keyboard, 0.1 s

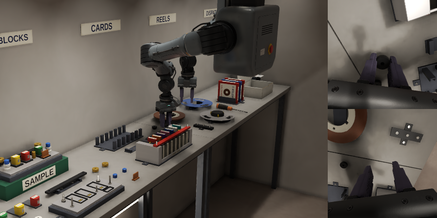R 129 613 2282, 0 100 0, 99 0 -14, 42. L 18 718 2185, -1 100 1, -86 0 -50, 26. Base. Camera 1626, 0 28 96, 100 -1 0

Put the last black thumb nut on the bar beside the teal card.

R> a9 f7 s1 q7 L> a1 r18 s13 q2 x26
